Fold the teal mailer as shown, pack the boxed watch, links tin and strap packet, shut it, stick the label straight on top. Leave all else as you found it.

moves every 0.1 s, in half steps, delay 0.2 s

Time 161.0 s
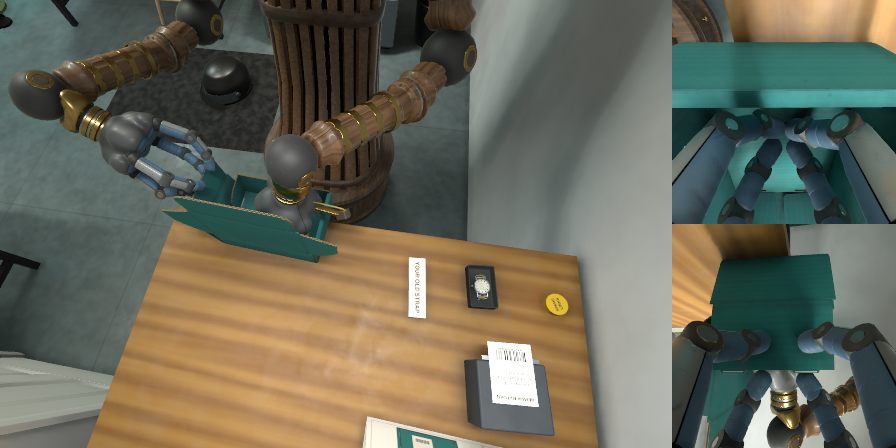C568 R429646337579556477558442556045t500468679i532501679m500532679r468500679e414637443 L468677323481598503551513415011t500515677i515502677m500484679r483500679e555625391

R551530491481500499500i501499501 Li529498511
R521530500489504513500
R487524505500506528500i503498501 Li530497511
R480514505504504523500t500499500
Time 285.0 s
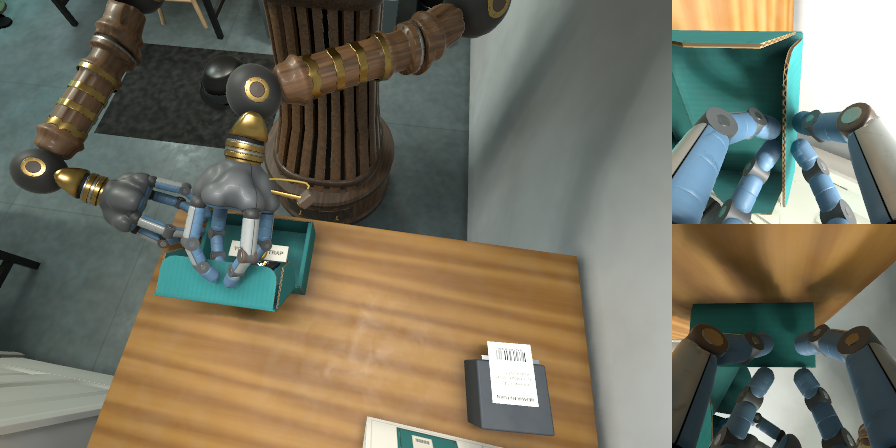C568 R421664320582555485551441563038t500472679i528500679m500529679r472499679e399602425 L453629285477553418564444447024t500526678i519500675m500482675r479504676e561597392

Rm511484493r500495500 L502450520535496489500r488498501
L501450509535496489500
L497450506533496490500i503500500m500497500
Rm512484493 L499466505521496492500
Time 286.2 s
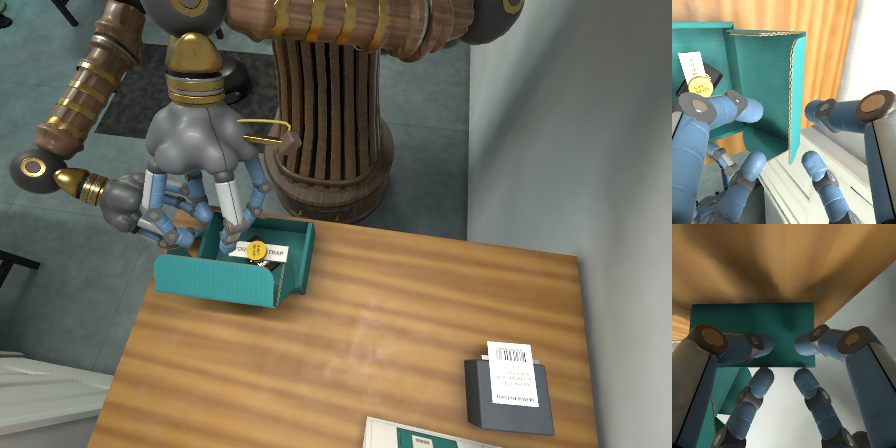C568 R421664320582556485551441562037t500472679i528500679m500529679r472499679e399602425 L454611294487585449561466429064t500542678i542500679m500458679r458500679e554582370

Rr500497501 L490500432536500495500
Rm512482492 L491508436535500496500
L492514447530500496500
L496520456528500496500
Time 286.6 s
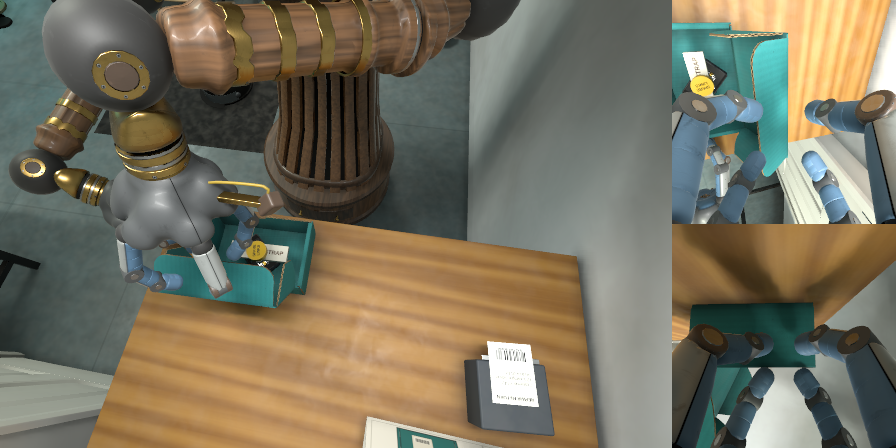C568 R421664320582556485551441562038t500472679i528500679m500529679r472499679e399602425 L452611279491596473560483421064t500542678i542500679m500458679r458500679e542567355

L499528466526500497500
Rr499496500 L501540481526500497500
Rm512481491 L503542505523500496500
L507524535512500497500
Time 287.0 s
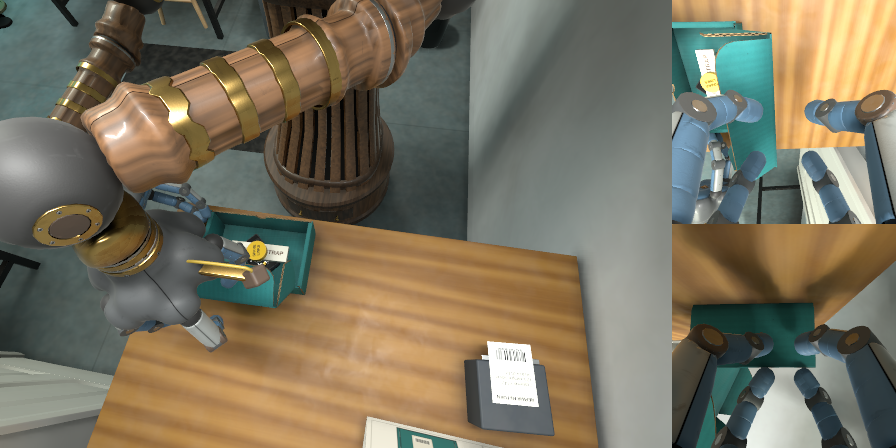C568 R421664320582556485551441562038t500472679i528500679m500529679r472500679e399602426 L450616270494600496559500419064t500542678i542500679m500458679r458500679e528553347

L513508557506500499500
L516506567509500499500
Rm513480490 L514512568512500497500
Rr500497501 L513522566517500497500e511522512
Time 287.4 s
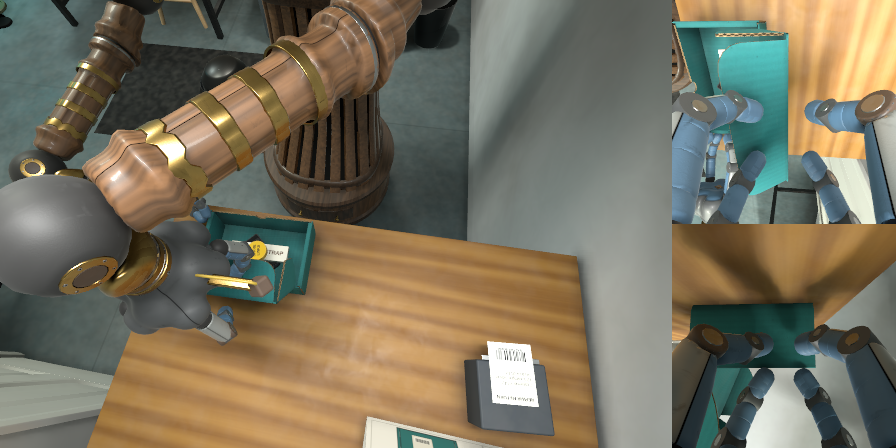C568 R421664320582555485551441562038t500472679i528500679m499529679r472500679e399602426 L451621276496600508559509420064t500542678i541500678m500458679r458500679e525554348

Rr499498501 L512530565517500497500
L512536560506500499500
L511542558492500502500i502500501
Rr499498501 L512548556480500502500
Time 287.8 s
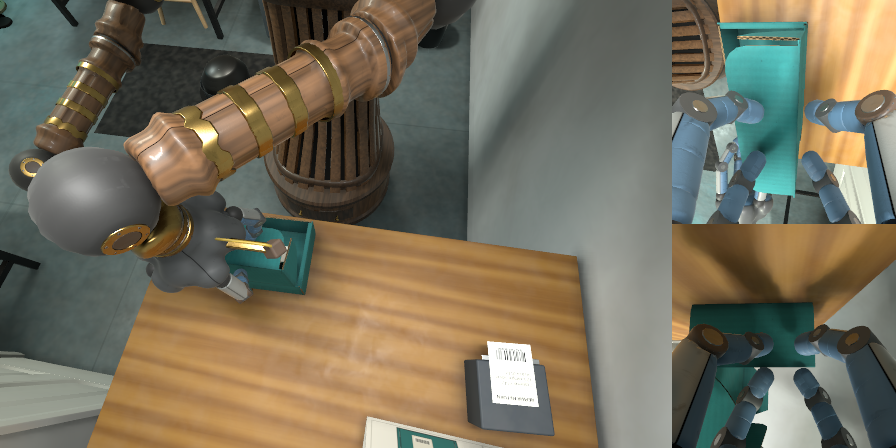C568 R421664320582555485551441562038t500472679i528500679m500529679r472499679e399602425 L454626293498598519559516421064t500542678i541500678m500458679r458500679e531564353

Rm513480490 L510552552474500503500i502500501
L509550551472500504500
L506540543477500504500t500500501
Rm513480490r499499501 L504522523
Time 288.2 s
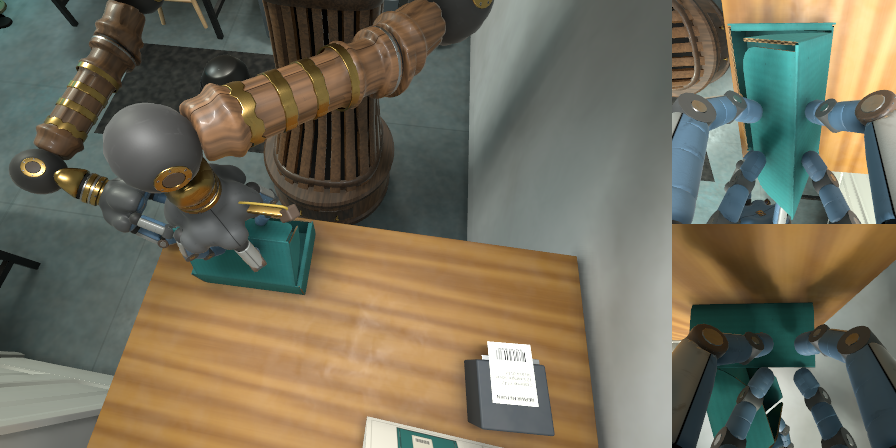C568 R421664320582555485551441562038t500472679i528500679m500529679r472499679e399602425 L456635303496600506559507420064t500542678i542499679m500458679r458500679e540576363

Li500502500
Rm513480490 L502504499500500500500i499503500
L500502500
Lt500501500i498504500
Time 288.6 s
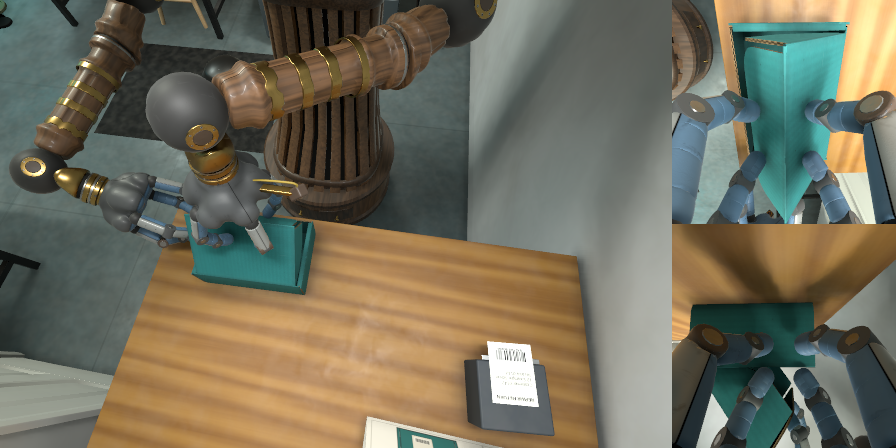C568 R421664320582556485552441562038t500472679i528500679m500529679r472499679e399602425 L456640308495600496559500420064t500542679i544498679m500458679r458500679e545584370

Rm513479489 L503508505494500501500
L504522519481500504500r500499500
L506536531468500505500i498503499
Rr499499500 L507542535464500505500e538558582
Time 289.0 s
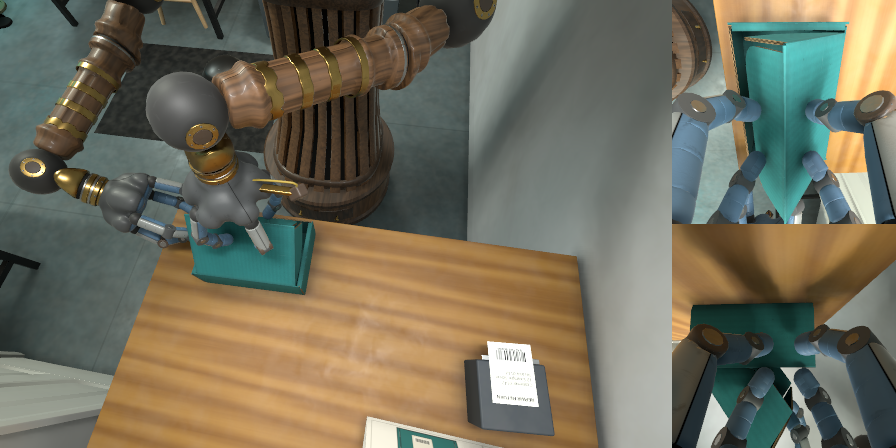C568 R421664320582555485551441562038t500472679i528500679m500529679r472500679e399602425 L456641308494600494560499420065t500542679i543499680m500458679r458500679e545585372

Rm513478489 L505544532465500507500i497503499
L504548528471500505500t500499499
R502512503r499500501 L504546528482500501500r501499500
R495500503499496505500 L504534535502500496500r501500500
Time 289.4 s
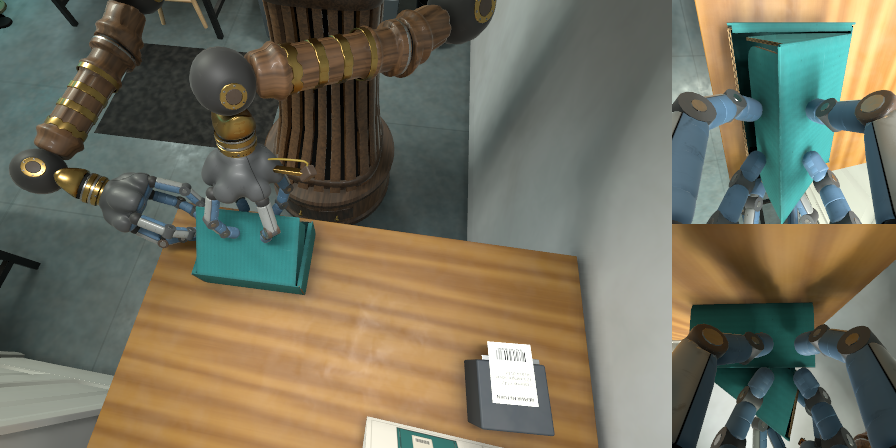C568 R421664320582555485551441562038t500472679i528500679m500529679r472499679e399603425 L457649314490595470560481422065t500543679i543500679m500458679r457500679e552596389

R486486504499494505500r499501501 L504526539518498494500i497501499
R472472504500494504500m508487493 L504524535522500494500t500498500i499499500
R466460506m493511506r501501499 L504524528520500495500i501498500
R468462509498498501500m490518509 L505524520515500498500
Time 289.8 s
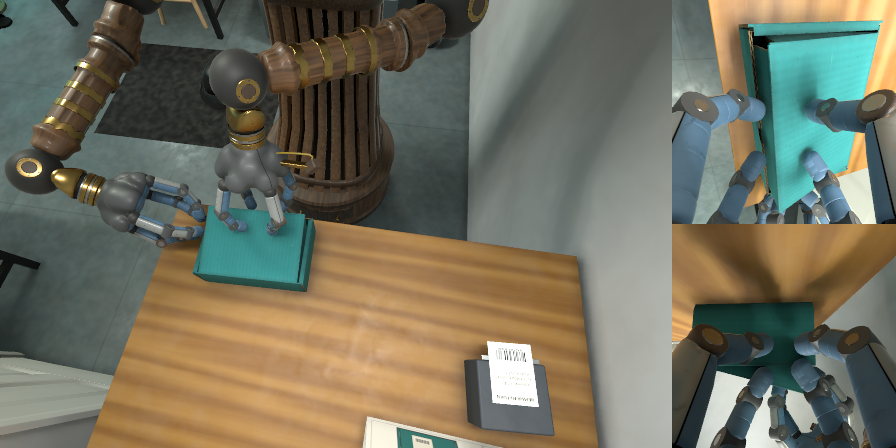C568 R420663320581557487551441563020t500472679i528500679m511512671r471499679e399602425 L458657321492594468560480423065t500543678i541502679m500458679r457500679e553601397

R477474509m490517508 L503522512509500499500
R489486504 L503510505i501499500
L504506502503500501500
L503506501
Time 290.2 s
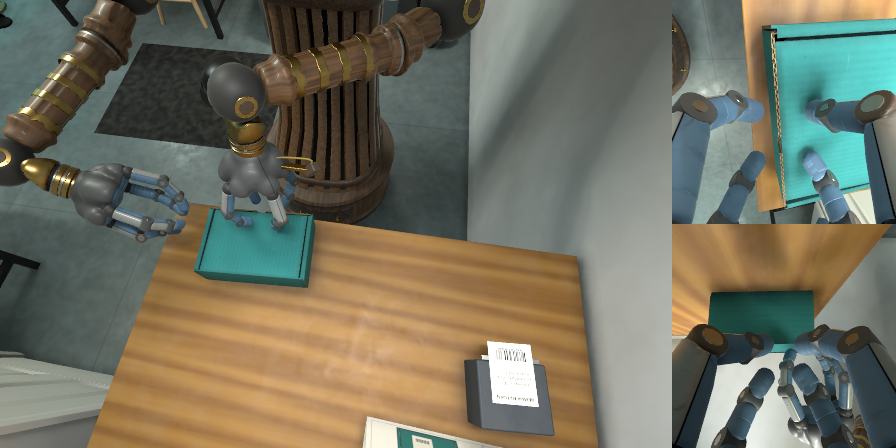C568 R413656321581557488551442564033t500472679i528500679m503524677r472500679e397602425 L458661325494598479560487421064t500542679i541501679m500458679r458500679e551600396

hold
Lt500500501
hold
hold
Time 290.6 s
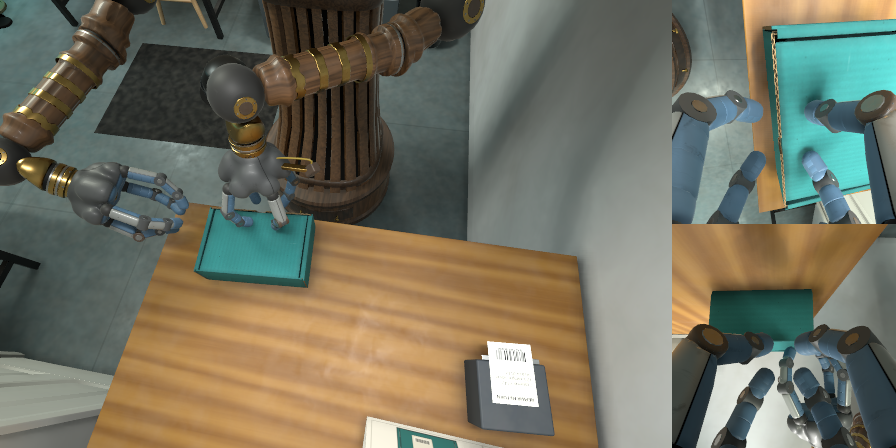C568 R412656321581557488550442564036t500472679i528500679m500528679r472500678e396602425 L458661325494598479560487421064t500541678i542500679m500458679r458500679e551600395

Rt500504500i496500500m500496500r504500500 Lt500496500i496500500m500504500r505500500
Rt500510500i491500500m500490500r509500500 L501508502t500491500i490500500m500510500r510500500
Rt500512500i489500500m500488500r511500500 L501510502t500488500i488500500m500512500r512500500
R502496499t500512500i488500500m500488500r512500500 L500508504t500488500i488500500m500512500r513500500
R509480488501498509500t500503498i494500497m500494497r506500497 L500490507t500487499i495500500m500505500r506500500
R515458475503496517500t500511494i483500491m500483491r517500491 L502466508t500491499i495500500m500505500r506500500
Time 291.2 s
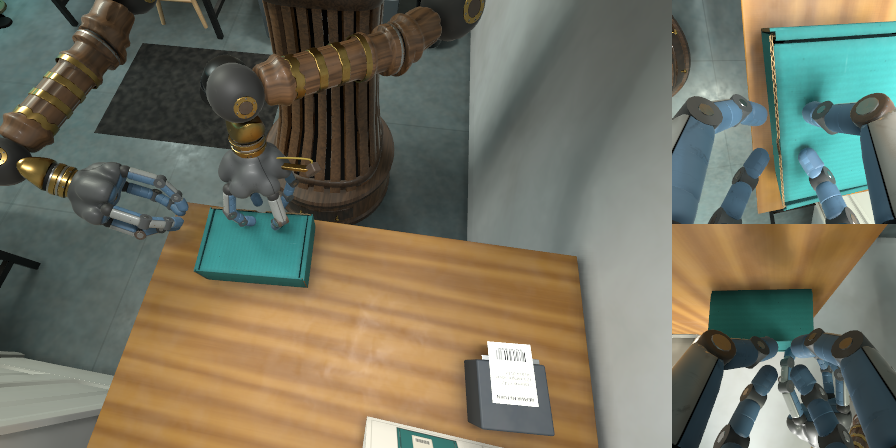C568 R412656321581557488550442564021t500480679i522500679m500521679r479500679e396601425 L459661325495597478560486421053t500538680i534500679m500465679r466500679e551600395

R521440465502496524500t500501500i499500500m500499500r501500500 L523436500t500498499i498500499m500502499r503500499
R527434459502496527500t500508497i490500495m500490495r510500495 L542420501t500496497i490500496m500510496r510500496
R527438463502496524500t500502500i498500500m500497499r502500500 L549424501t500498500i498500500m500502500r501500500
R522448471502496520500t500500501i501500502m500501502r498500502 L543438503t500496499i495500498m500505498r505500498
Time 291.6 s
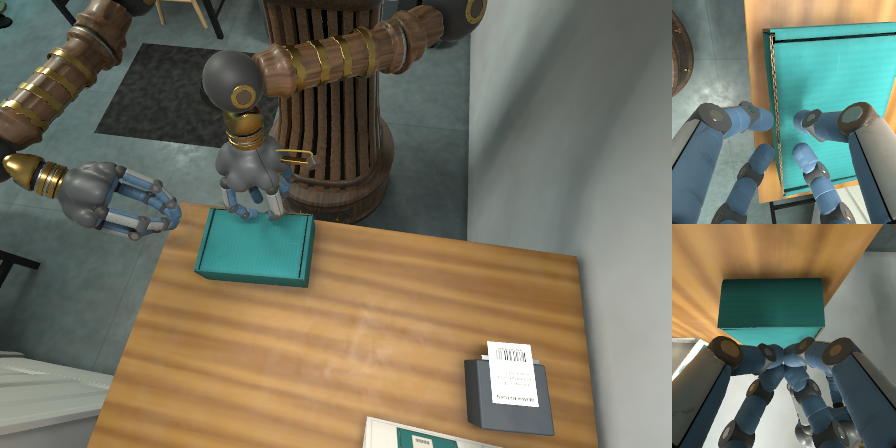C568 R414648316574566491555447564004t500488677i512500676m500511676r488500676e397600421 L460654326494598479560487421035t500527679i527500679m500472679r474500679e553600395

R512472484502498511500t500499501i501500501m500501501r499500501 L526464501t500492497i490500495m500510495r511500495
R504490495t500502499i498500499m500497499r502500499 Lt500501501i502500501m500498501r497500501
R499500503500500500500t500501500i500500501m499500500r500500501
Ri500500501r500500501 Lm500493504
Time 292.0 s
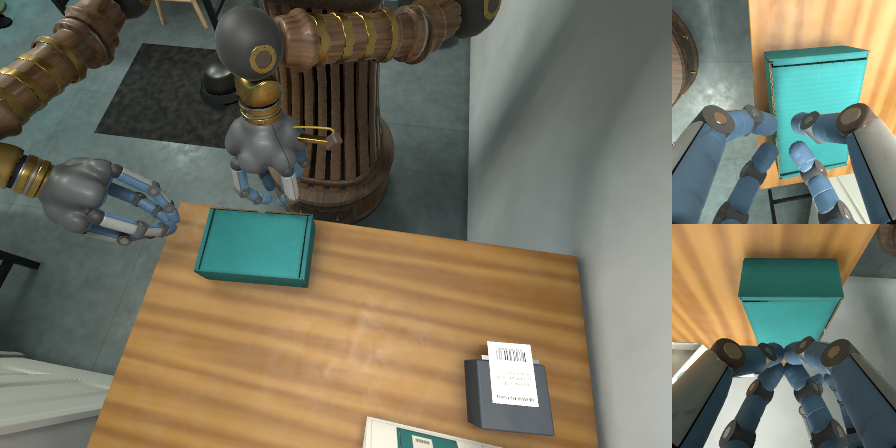C568 R419638309564577493561455565006t500487679i513500678m500513679r487500678e397597415 L469641326493598480560488421023t500522677i521500676m500479676r481500676e558599396

Rm500501501 L502498503
hold
R502498503
hold
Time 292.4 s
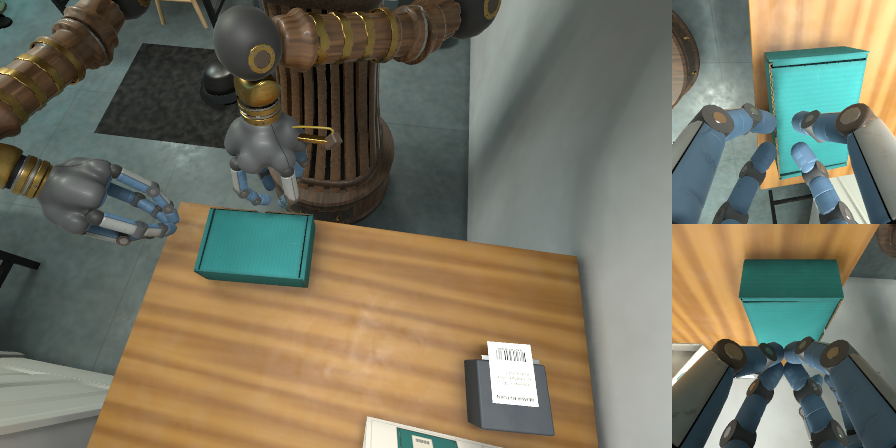C568 R418638309564577494561455565007t500487679i513500679m500513679r487500679e397597415 L469641326494598480560488421030t500525679i525500678m500475678r475500679e557599395

hold
hold
L502500499
L504502495498500501500
R502498503 L507502492497500502500
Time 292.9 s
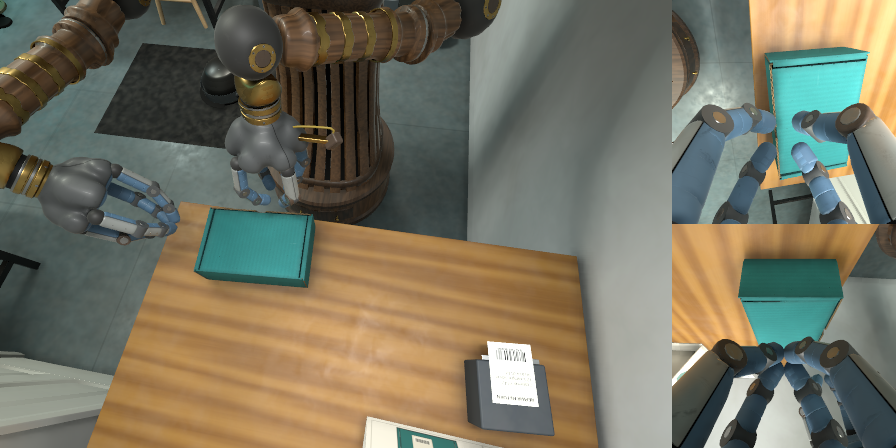C568 R419638309564577494561455565007t500487679i513500679m500514679r487500679e397597415 L469641326494598480560488421030t500525679i525500678m500475679r475500679e557599395

L510504485498500504500e511494496
L512506477496500505500e516494495
L517508469494498506500e516496500
L523510464492498507500e520498502
